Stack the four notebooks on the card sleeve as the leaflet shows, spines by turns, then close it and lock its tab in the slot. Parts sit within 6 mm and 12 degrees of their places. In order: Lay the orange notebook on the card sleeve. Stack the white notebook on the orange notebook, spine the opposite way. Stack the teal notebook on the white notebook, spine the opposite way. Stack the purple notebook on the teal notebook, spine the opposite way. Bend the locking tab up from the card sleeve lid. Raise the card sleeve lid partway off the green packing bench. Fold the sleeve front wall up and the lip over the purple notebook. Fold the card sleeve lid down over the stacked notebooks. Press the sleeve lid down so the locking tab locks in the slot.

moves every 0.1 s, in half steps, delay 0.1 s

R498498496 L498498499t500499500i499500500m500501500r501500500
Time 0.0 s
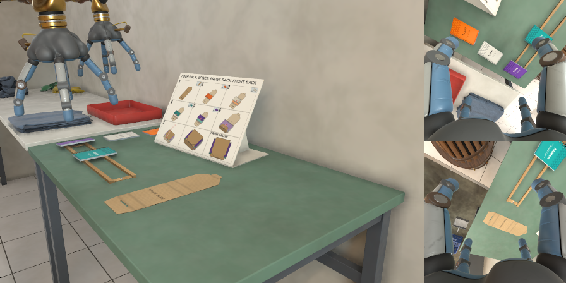C516 R408534465503600507593494536196t500390679i609500679m500609679r391500679e351478372 L396524601508600497540494408195t500610679i610500679m500390679r390500679e286443607

R495498481t500506500i494500500m500494500r506500500 L503500511500502500500t500494500i494500500m500506500r506500500e508508495
R491498457501498498500t500512500i489500500m500489500r511500500 L506506532500506500500t500488500i488500500m500512500r512500500e513520487
R488498439500492493500t500511500i489500500m500489500r511500500e485488435 L508510537503514499500t500489500i488500500m500512500r512500500e515524486
R486498426499484486500t500508500i489500500m500489500r511500500e493474411 L506508532504522500500t500492500i489500500m500511500r511500500e516518489
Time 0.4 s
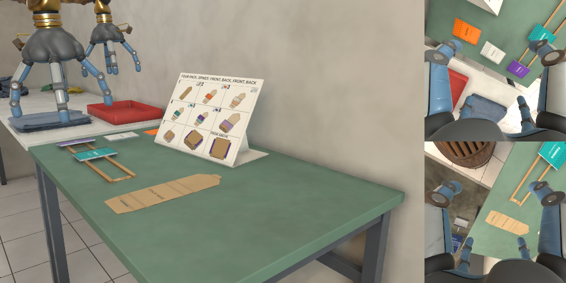C516 R407534459505600508592493538182t500400679i601500679m500601679r399500679e348478368 L397525607507600496536494407181t500600679i600500679m500400679r400500679e287445605

R482500417499478483500t500505500i489500500m500489500r511500500e488466399 L507504527507528500500t500495500i489500500m500511500r511500500e516508496
R480500413497476482500t500505500i489500500m500489500r511500500 L508504526507532500500t500495500i489500500m500511500r511500500e516498505
R479500410494474482500t500506500i489500500m500489500r511500500 L505506526507534500500t500494500i489500500m500511500r511500500e515500502
R481498411495476485500t500507500i489500500m500489500r511500500 L504506528505534499500t500492500i489500500m500511500r511500500e514504499
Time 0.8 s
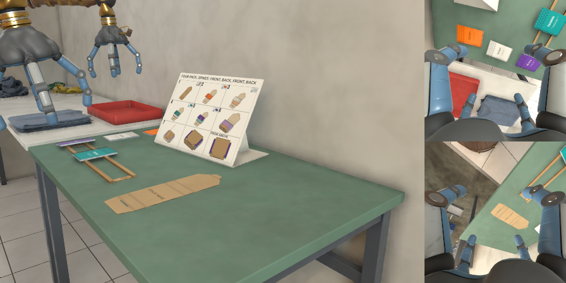C516 R404534441518598508583481553160t500408679i587500679m500587679r413500679e344471345 L399527613507600499514498401159t500592679i587500679m500413679r413500679e290447604

R482498421496484488500t500508500i489500500m500489500r511500500 L505506526504534500500t500492500i489500500m500511500r511500500e515498502
R486500442497492493500t500508500i489500500m500489500r511500500 L505506526506534501500t500491500i488500500m500512500r512500500e518500501
R491500464t500509500i490500500m500490500r510500500 L505506526506534501500t500491500i495500500m500505500r505500500e517504499
R496500484t500509500i496500500m500496500r504500500 L506506525504534500500t500491500i495500500m500505500r505500500
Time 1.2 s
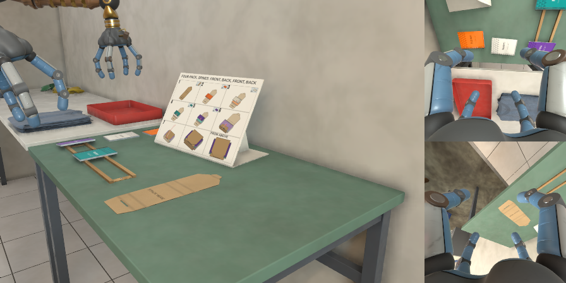C516 R401534427525597507575476562140t500416679i576500679m500576679r424500679e339460327 L400528619506600500490501400138t500583679i575500679m500425679r425500679e293447605

R500498496t500509500i496500500m500496500r504500500 L506504525503534502500t500491500i496500500m500504500r504500500
Rt500509500 L505504526503534502500t500497500i499500500m500501500r501500500e522494506
Rt500502500i491500499m500491499r509500499 L506504525502534504500t500495500i487500499m500513499r513500499e523506497
Rt500500499i499500500m500499500r501500500 L504504524501534503500t500498500i499500500m500501500r501500500e526500504
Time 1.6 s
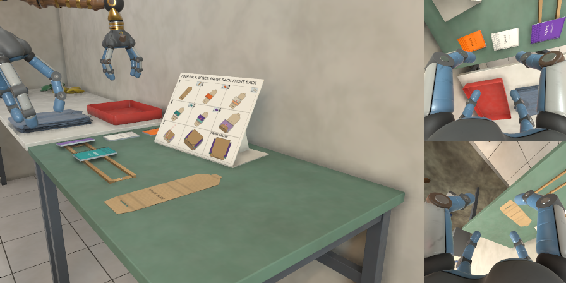C516 R401534425524597507575477562121t500429679i569500679m500569679r431500679e339459326 L402531626505600501461503408123t500573679i570500679m500430679r430500679e297445606

Rt500502500i501500500m500501500r499500500 L505504526501534503500t500495499i494500499m500506499r506500499e527498502
Rt500503500 L506504529501534503500t500498500i505500500m500495500r495500500e531500500
L507506530501534503500e531490507
L508508533501532503500e535486512
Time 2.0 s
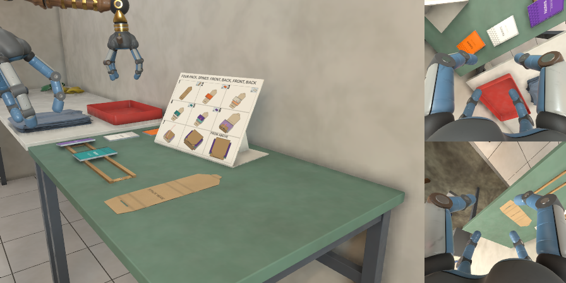C516 R401534425524597507575477562118t500431679i568500679m500568679r432500679e339459326 L404532632502600500437501422115t500569679i566500679m500434679r434500679e302445606

L508508537501526503500e535496505
L507506535502514501500e529508494
L506504525e522506495
L500500512
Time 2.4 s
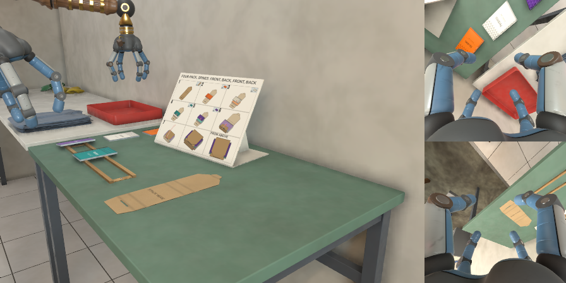C516 R401534425524597507575477562118t500431679i568500679m500568679r432500679e339459326 L406535641500600499426500433118t500569679i569500679m500431679r431500679e308444607

L497498501
hold
hold
hold
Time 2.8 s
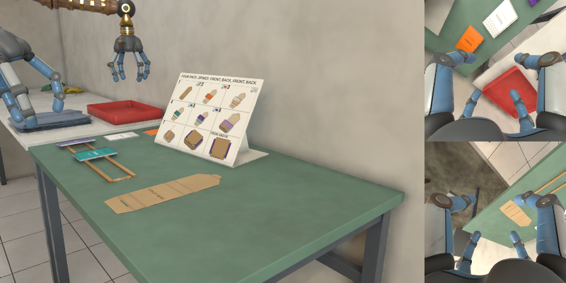C516 R401534425524597507575477562118t500431679i568500679m500568679r432500679e339459326 L406535642500600500426500433118t500569679i569500679m500431679r431500679e309444607

hold
R498500496 L498496496
R496498495
hold
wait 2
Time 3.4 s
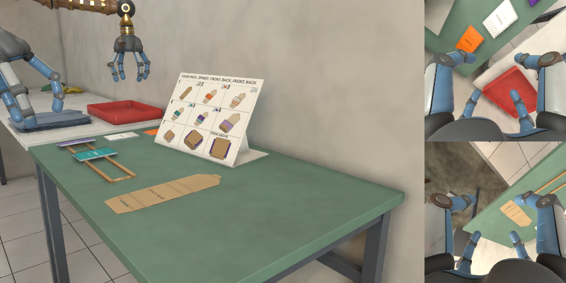C516 R400534425524597507575477562118t500431679i568500679m500568679r432500679e339459325 L406535641500600500426500433118t500569679i569500679m500431679r431500679e309444607

B501499500
B508496500
L498496496 B519491500
B529487500
